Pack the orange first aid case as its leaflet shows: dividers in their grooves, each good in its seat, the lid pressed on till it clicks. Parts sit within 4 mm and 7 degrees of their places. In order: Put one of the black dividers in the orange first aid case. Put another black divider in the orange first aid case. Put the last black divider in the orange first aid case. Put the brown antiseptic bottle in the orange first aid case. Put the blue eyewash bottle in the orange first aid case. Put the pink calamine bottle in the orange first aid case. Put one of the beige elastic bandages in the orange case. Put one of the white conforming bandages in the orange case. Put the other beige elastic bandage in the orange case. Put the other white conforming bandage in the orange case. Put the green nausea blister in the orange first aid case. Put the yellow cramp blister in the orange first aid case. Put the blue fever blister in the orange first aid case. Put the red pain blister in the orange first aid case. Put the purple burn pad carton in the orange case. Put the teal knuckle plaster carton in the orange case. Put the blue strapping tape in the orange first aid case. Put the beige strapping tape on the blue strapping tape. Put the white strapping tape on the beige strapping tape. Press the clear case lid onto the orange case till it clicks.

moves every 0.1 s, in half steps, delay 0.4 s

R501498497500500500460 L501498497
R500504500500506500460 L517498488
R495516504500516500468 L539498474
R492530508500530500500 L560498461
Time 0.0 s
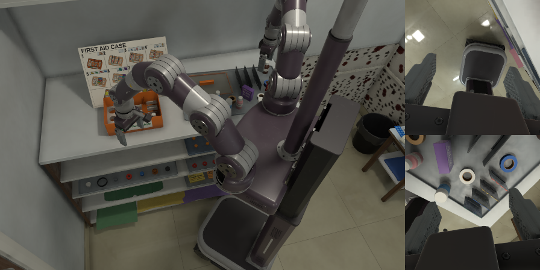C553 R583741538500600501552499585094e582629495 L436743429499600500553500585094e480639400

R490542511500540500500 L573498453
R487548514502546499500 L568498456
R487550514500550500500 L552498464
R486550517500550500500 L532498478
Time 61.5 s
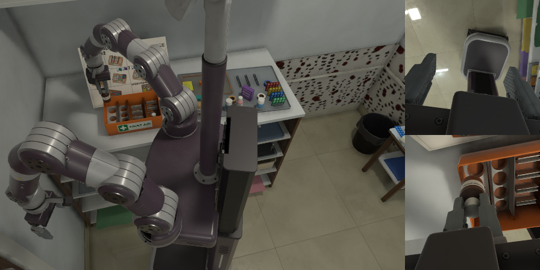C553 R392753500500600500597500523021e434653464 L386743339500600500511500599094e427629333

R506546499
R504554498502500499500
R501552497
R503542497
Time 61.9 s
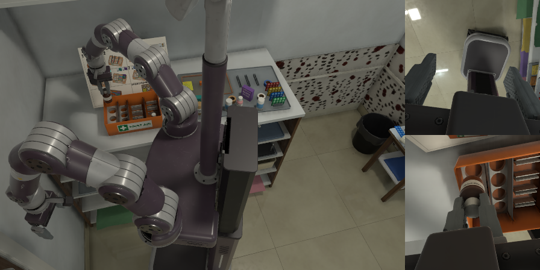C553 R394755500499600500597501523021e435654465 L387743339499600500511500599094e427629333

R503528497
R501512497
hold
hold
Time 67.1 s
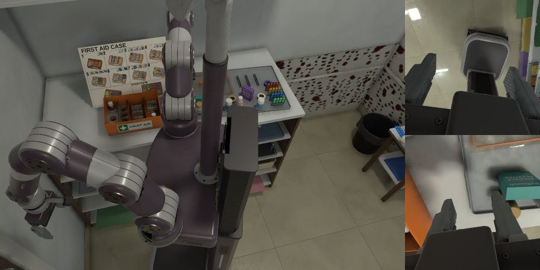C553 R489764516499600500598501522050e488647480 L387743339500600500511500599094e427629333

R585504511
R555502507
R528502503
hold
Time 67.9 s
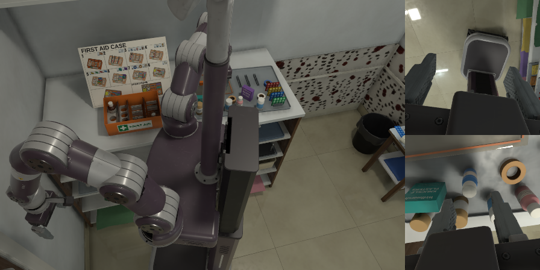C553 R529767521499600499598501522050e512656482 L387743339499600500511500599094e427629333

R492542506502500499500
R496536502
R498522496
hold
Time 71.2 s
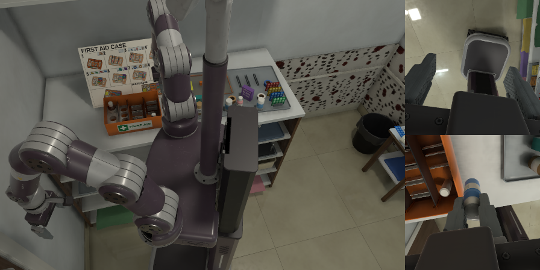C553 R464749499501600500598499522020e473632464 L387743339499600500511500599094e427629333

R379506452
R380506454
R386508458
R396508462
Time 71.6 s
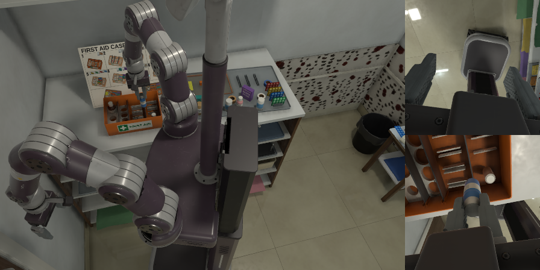C553 R434750488501600501598498522020e458634459 L386743339499600500511500599094e427629333

R424504470
R450502480
R476500489
hold
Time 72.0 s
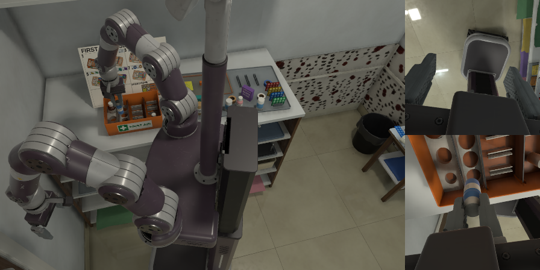C553 R409752478501600501598499522020e444638454 L386743339499600500511500599094e427629333

hold
R500498500
R500500500
R501508497
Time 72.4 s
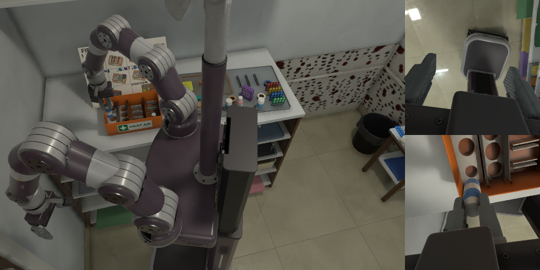C553 R400753475500600500598500522020e437642451 L386743339499600500511500599094e427629333

R501518497500498500500
R501532497
R504546498
R504554498
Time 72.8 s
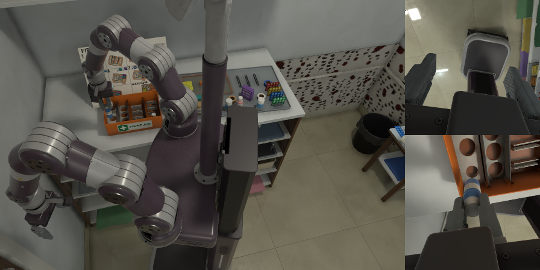C553 R400753475500600500598500522020e437642451 L387743339500600500511500599094e427629333

R502554499
R501542497
R503528497
R504514498
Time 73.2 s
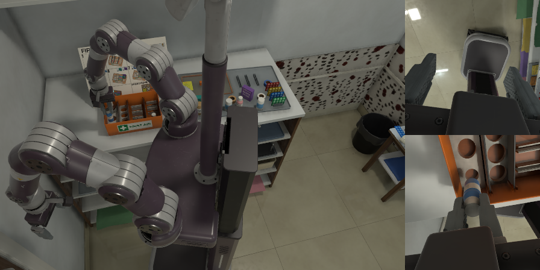C553 R400762475500600500597500523020e434647453 L387743339499600500511500599094e427629333

hold
hold
hold
R501500497
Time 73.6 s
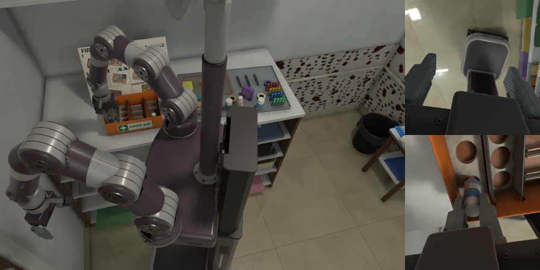C553 R400770475500600500597500523020e431654455 L386743339499600500511500599094e427629333

R501504497
R502508499
R502510499
R502510499
R501508497
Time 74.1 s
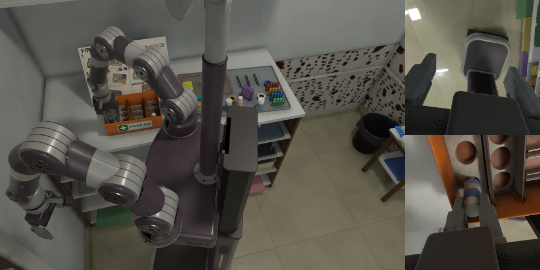C553 R400771475500600500597500523020e431655455 L387743339500600500511500599094e427629333

R501508497
R504508498
R504510498498502501500
R502510499
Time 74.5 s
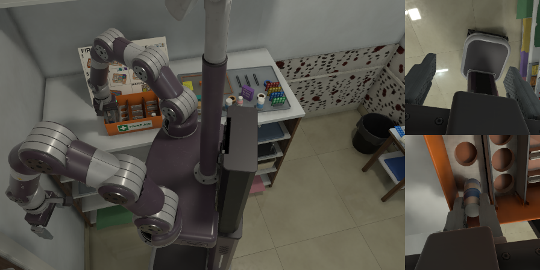C553 R400773475500600500597500523020e430656455 L386743339499600500511500599094e427629333

R502506499
hold
hold
hold
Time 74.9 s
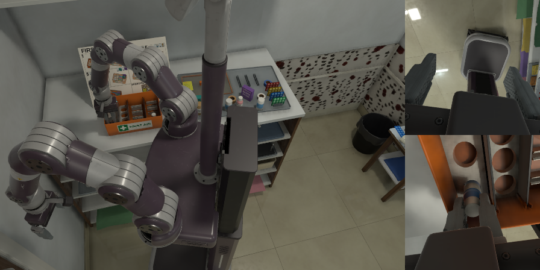C553 R400776474500600499598500522020e430658456 L387743339499600500511500599094e427629333

R502498499500500500510
R502498499500500500506
hold
hold
hold
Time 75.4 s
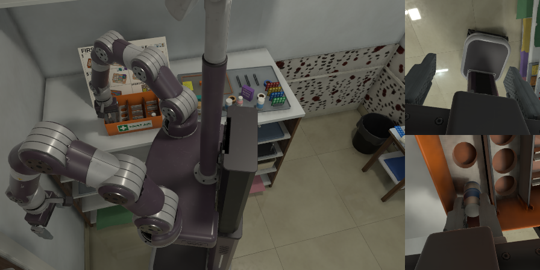C553 R400777475500600499598501522020e429659456 L387743339499600500511500599094e427629333

hold
R501486497
R501472497
R500460500
R506452499500500500524
R529448507
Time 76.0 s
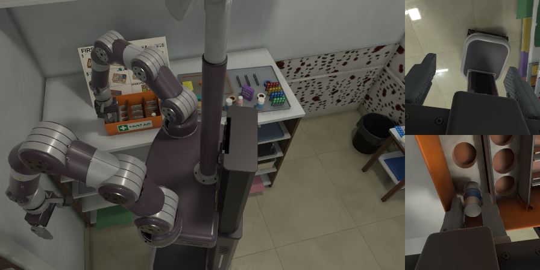C553 R400777475500600499598500522026e429659456 L387743339500600500511500599094e427629333

R557456517
R588474527
R613490534
R624498536
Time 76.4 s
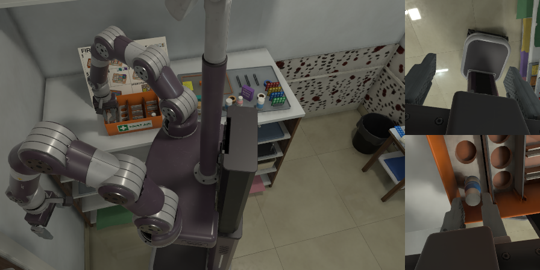C553 R400769475499600500598501522031e432653455 L386743339500600500511500599094e427629333

R623500534
R623500534
R625500533
R623500534
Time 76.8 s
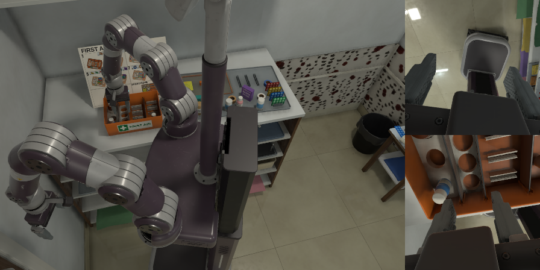C553 R414763479499600499598501522050e443645459 L387743339500600500511500599094e427629333

R623498534
R625500533
R625502531
R626502529
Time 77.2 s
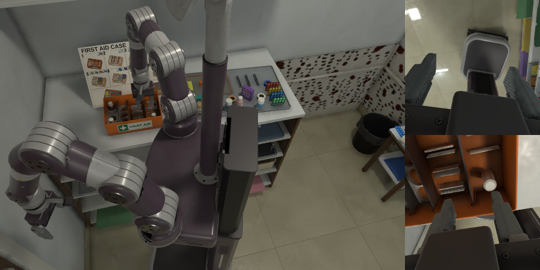C553 R444763488499600499598501522050e458642466 L387743339500600500511500599094e427629333

R627502526
R627504522499500498500
R629504521
R628504519501500497500
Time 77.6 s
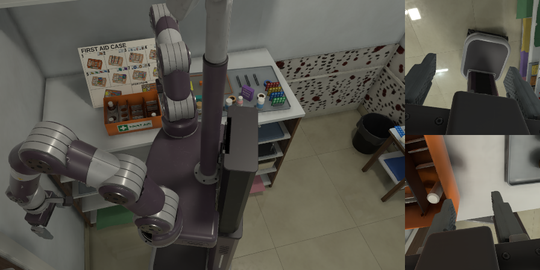C553 R470764496499600499598501522050e476641472 L387743339500600500511500599094e427629333

R627504517
R627506517
R629506516
R627506517
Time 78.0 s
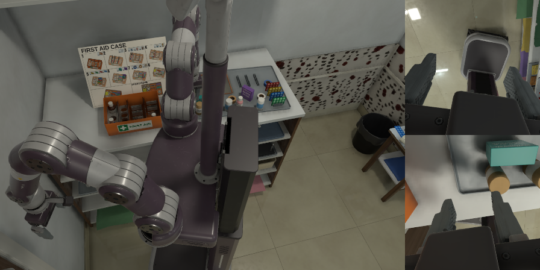C553 R497764502498600499598502522050e494643475 L387743339500600500511500599094e427629333

R625506518
R621504518
R608504514
R580504509
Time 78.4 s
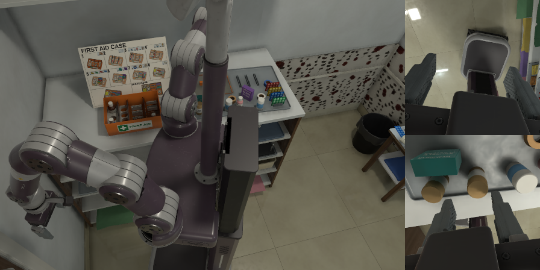C553 R524766506499600499598501522050e511648475 L387743339500600500511500599094e427629333

R553502506
R528500503502500499500
hold
hold
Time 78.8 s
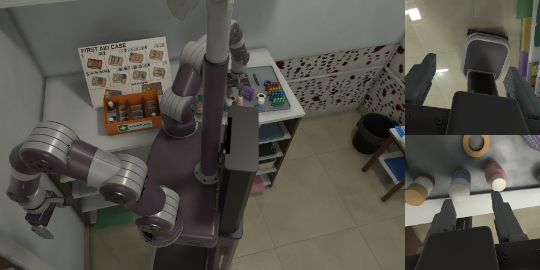C553 R549767510499600499598501522050e525655475 L387743339499600500511500599094e427629333

hold
L499500498
R500502500
R497518508
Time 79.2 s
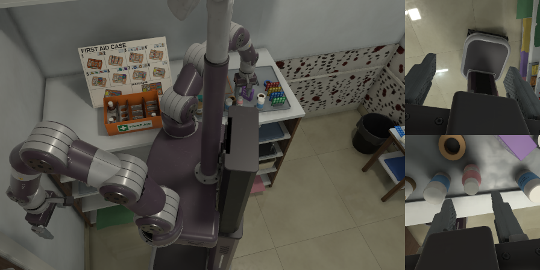C553 R557767511499600500598501522050e529658475 L387743339499600500511500599094e427629333

R496534517
R497542512
R497538503
R499522498501500497500
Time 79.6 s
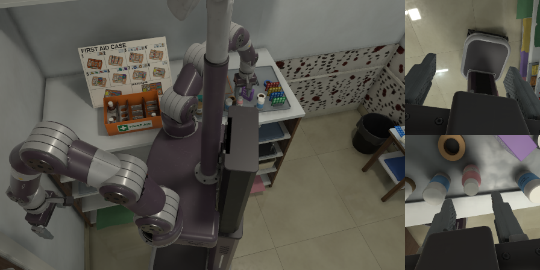C553 R557768511500600500598501522050e529659475 L387743339499600500511500599094e427629333

hold
hold
R499498498500500500460
hold
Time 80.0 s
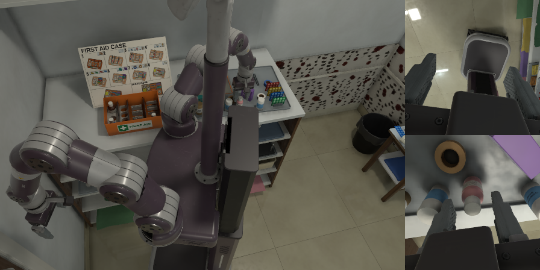C553 R556776514499600499598501522050e529666478 L387743339499600500511500599094e427629333

hold
hold
hold
hold
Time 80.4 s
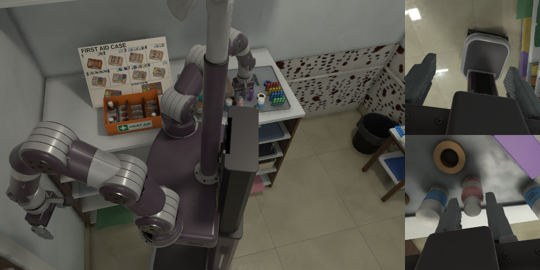C553 R556777514500600499598500522022e529667478 L387743339499600500511500599094e427629333

R499476498
R499450498
R499430498
R499422498
R500420500
R496422500
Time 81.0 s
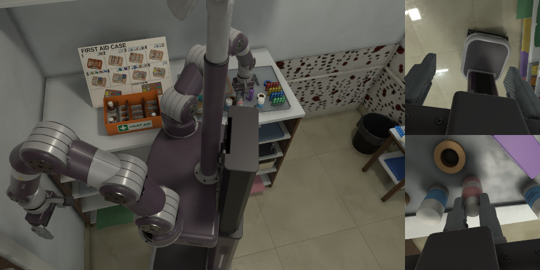C553 R556776514500600499598500522020e529665478 L387743339499600500511500599094e427629333

R472432495
R441448489
R406470484
R384488478
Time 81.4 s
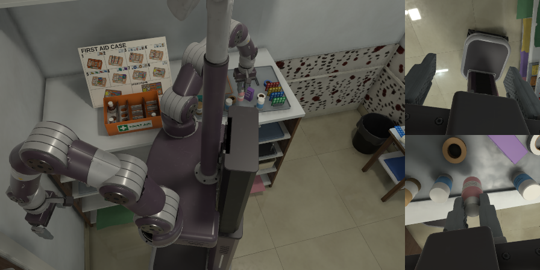C553 R556759514501600500598499522020e526654474 L387743339499600500511500599094e427629333

R375496478
R373498478
R372498477
R374498476
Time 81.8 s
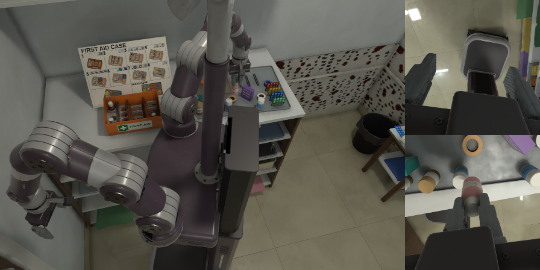C553 R548749512501600500598499522020e518643471 L387743339499600500511500599094e427629333

R374500476
R372500477
R374500476
R375498478
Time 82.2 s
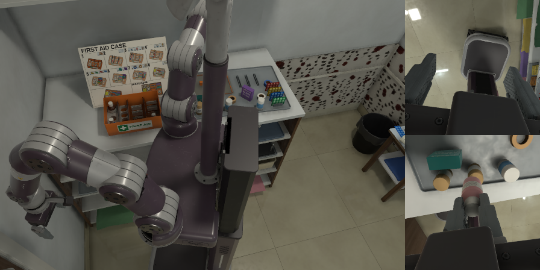C553 R517749508501600500598499522020e503636469 L387743339499600500511500599094e427629333

R372498477
R372500477
R377500477
R375500478
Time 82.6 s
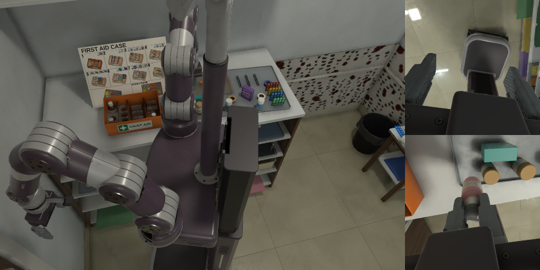C553 R490749503501600500598499522020e488633467 L387743339499600500511500599094e427629333

R373502478
R373504478
R373506478501500502500
R375506478
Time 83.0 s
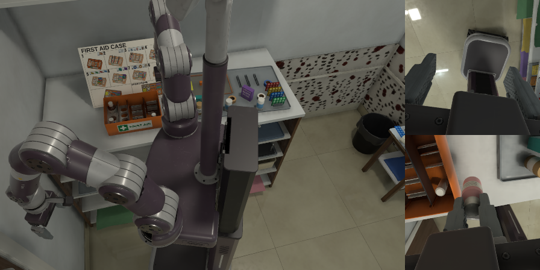C553 R466749499501600500598499522020e473632464 L387743339499600500511500599094e427629333

R373506478
R375506478
R382506479
R394506480
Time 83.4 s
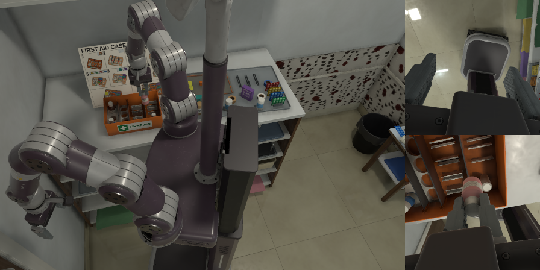C553 R436750494501600500598499522020e457636462 L386743339499600500511500599094e427629333

R422502486
R449500492
R476500495
hold
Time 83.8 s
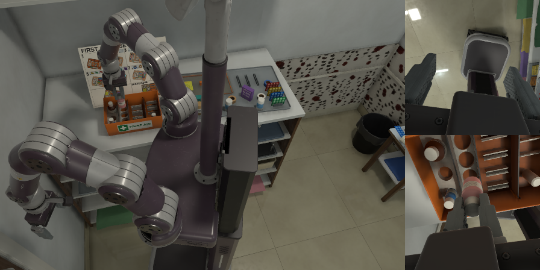C553 R409752490501600500598499522020e443642459 L386743339499600500511500599094e427629333

hold
R501498497
hold
R502508499
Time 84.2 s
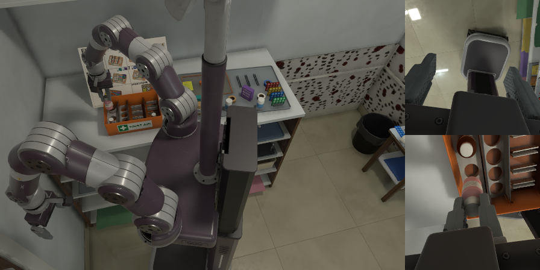C553 R397752488500600500598500522020e436646458 L386743339499600500511500599094e427629333

R504520498
R504534498
R502546499
R502554499
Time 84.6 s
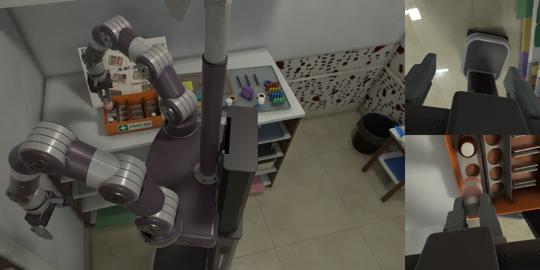C553 R396753487500600500598500522020e436646458 L386743339500600500511500599094e427629333

R503554497
R503542497
R502528499
R504514498
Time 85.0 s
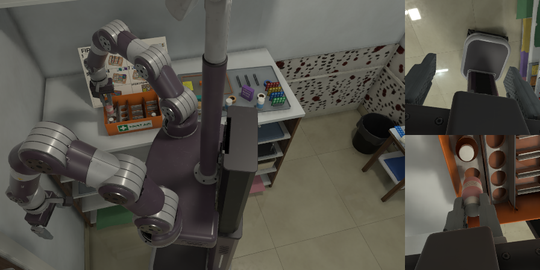C553 R397761488500600499598500522020e434651460 L387743339499600500511500599094e427629333

hold
R501496497
hold
hold
